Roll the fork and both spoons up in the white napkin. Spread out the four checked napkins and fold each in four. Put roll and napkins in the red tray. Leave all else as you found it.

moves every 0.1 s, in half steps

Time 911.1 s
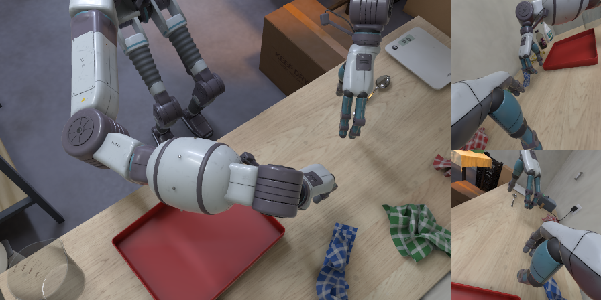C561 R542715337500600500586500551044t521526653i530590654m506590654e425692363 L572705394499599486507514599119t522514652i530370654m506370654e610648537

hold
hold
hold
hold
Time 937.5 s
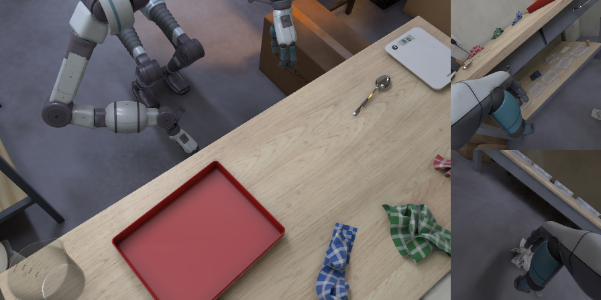C561 R453918481500600500572500430076t521510653i530606655m506606654e324832484 L544764496500600500464500593050t522477653i530407654m506407655e587761610

hold
hold
hold
hold
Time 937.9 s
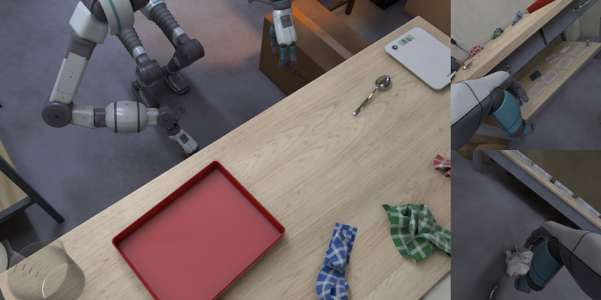C561 R453918481500600500572500430076t521510653i530606655m506606654e324832484 L544764496500600500464500593050t522477653i530407654m506407655e587761610

hold
hold
hold
hold
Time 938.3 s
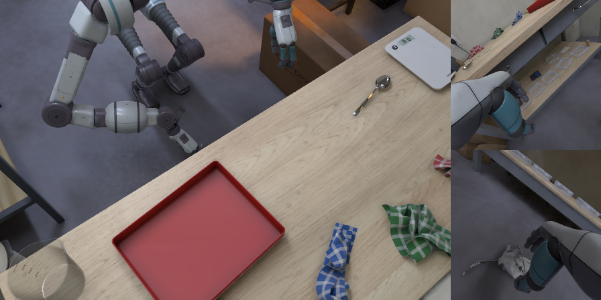C561 R453918481500600500572500430076t521510653i530606655m506606654e324832484 L544764496500600500464500593050t522477653i530407654m506407655e587761610

hold
hold
hold
hold
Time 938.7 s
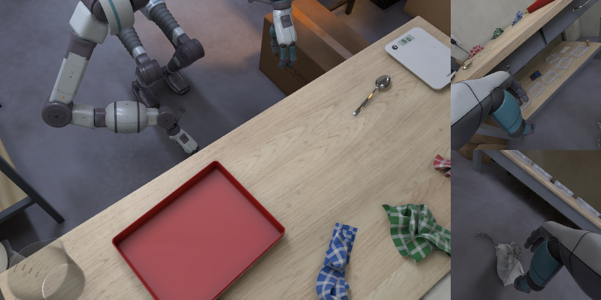C561 R453918481500600500572500430076t521510653i530606655m506606654e324832484 L544764496500600500464500593050t522477653i530407654m506407655e587761610

hold
hold
hold
hold
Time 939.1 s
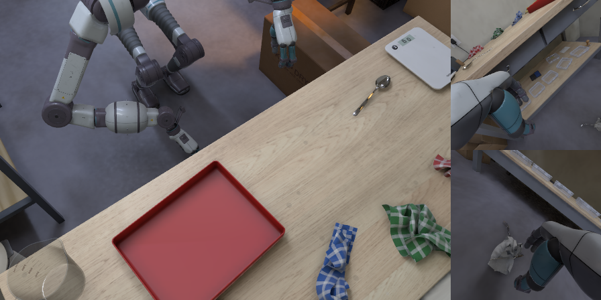C561 R453918481500600500572500430076t521510653i530606655m506606654e324832484 L544764496500600500464500593050t522477653i530407654m506407655e587761610

hold
hold
hold
hold
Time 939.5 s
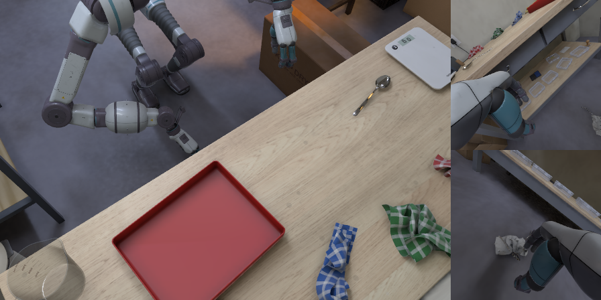C561 R453918481500600500572500430076t521510653i530606655m506606654e324832484 L544764496500600500464500593050t522477653i530407654m506407655e587761610

hold
hold
hold
hold
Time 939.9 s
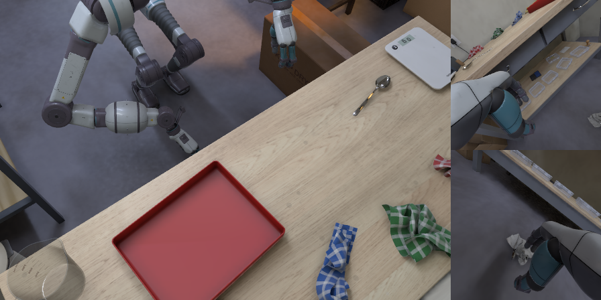C561 R453918481500600500572500430076t521510653i530606655m506606654e324832484 L544764496500600500464500593050t522477653i530407654m506407655e587761610

hold
hold
hold
hold
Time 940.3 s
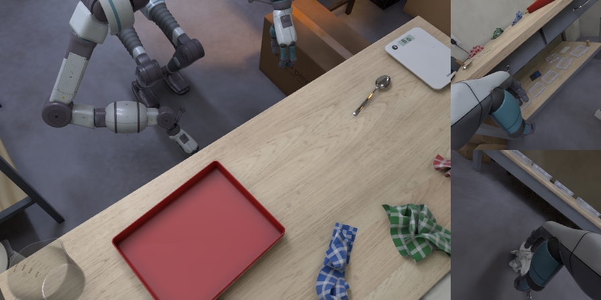C561 R453918481500600500572500430076t521510653i530606655m506606654e324832484 L544764496500600500464500593050t522477653i530407654m506407655e587761610

hold
hold
hold
hold
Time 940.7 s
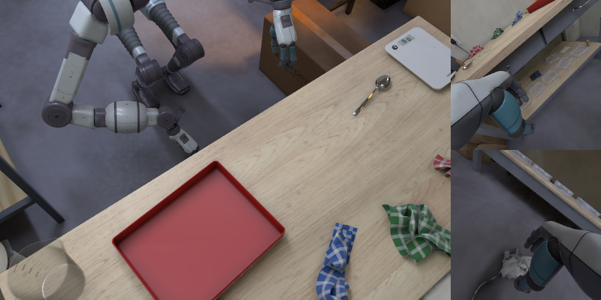C561 R453918481500600500572500430076t521510653i530606655m506606654e324832484 L544764496500600500464500593050t522477653i530407654m506407655e587761610

hold
hold
hold
hold
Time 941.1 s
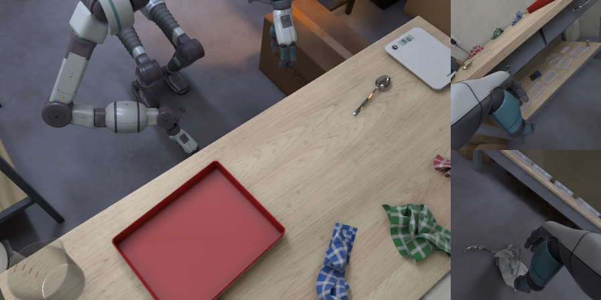C561 R453918481500600500572500430076t521510653i530606655m506606654e324832484 L544764496500600500464500593050t522477653i530407654m506407655e587761610

hold
hold
hold
hold
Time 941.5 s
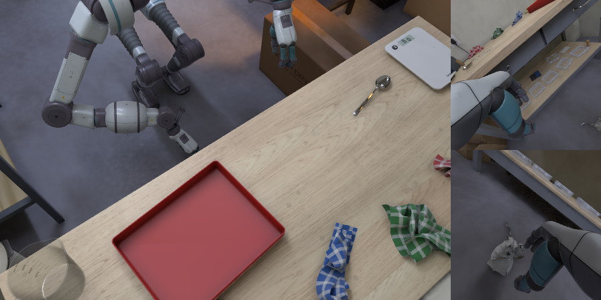C561 R453918481500600500572500430076t521510653i530606655m506606654e324832484 L544764496500600500464500593050t522477653i530407654m506407655e587761610

hold
hold
hold
hold
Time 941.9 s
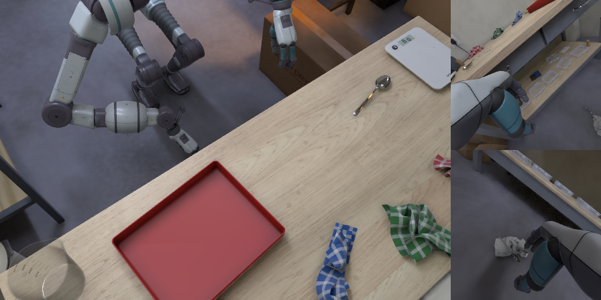C561 R453918481500600500572500430076t521510653i530606655m506606654e324832484 L544764496500600500464500593050t522477653i530407654m506407655e587761610

hold
hold
hold
hold
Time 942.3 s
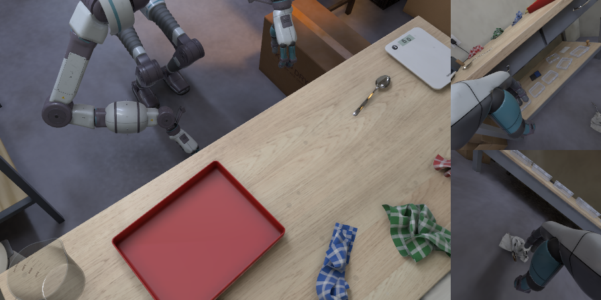C561 R453918481500600500572500430076t521510653i530606655m506606654e324832484 L544764496500600500464500593050t522477653i530407654m506407655e587761610

hold
hold
hold
hold
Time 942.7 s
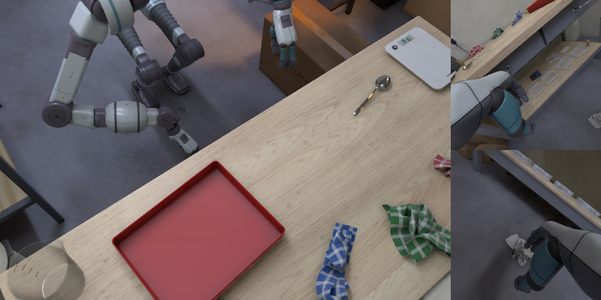C561 R453918481500600500572500430076t521510653i530606655m506606654e324832484 L544764496500600500464500593050t522477653i530407654m506407655e587761610

hold
hold
hold
hold
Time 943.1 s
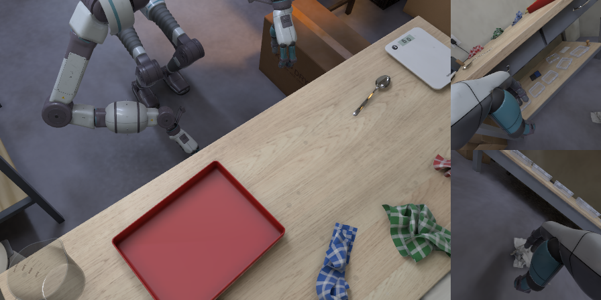C561 R453918481500600500572500430076t521510653i530606655m506606654e324832484 L544764496500600500464500593050t522477653i530407654m506407655e587761610

hold
hold
hold
hold
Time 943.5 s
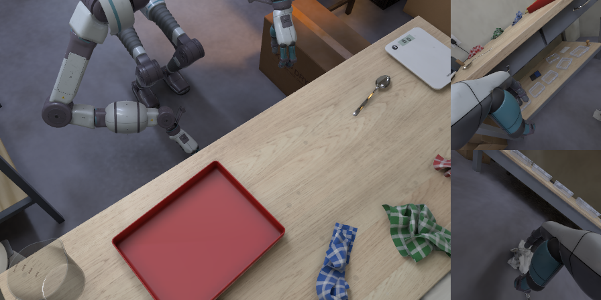C561 R453918481500600500572500430076t521510653i530606655m506606654e324832484 L544764496500600500464500593050t522477653i530407654m506407655e587761610

hold
hold
hold
hold
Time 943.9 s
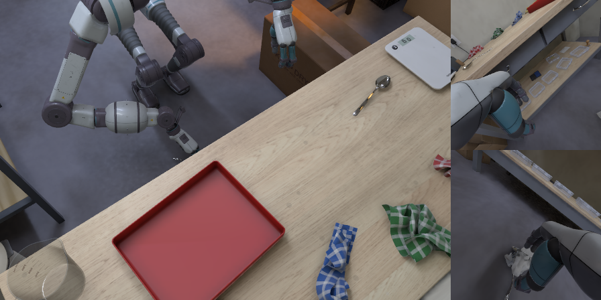C561 R453918481500600500572500430076t521510653i530606655m506606654e324832484 L544764496500600500464500593050t522477653i530407654m506407655e587761610

hold
hold
hold
hold
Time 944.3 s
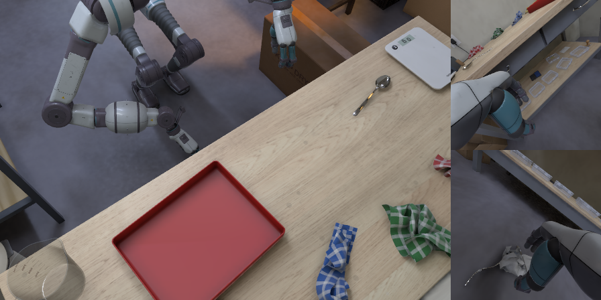C561 R453918481500600500572500430076t521510653i530606655m506606654e324832484 L544764496500600500464500593050t522477653i530407654m506407655e587761610

hold
hold
hold
hold
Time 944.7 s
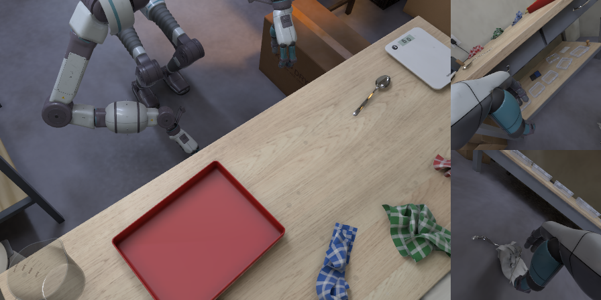C561 R453918481500600500572500430076t521510653i530606655m506606654e324832484 L544764496500600500464500593050t522477653i530407654m506407655e587761610

hold
hold
hold
hold
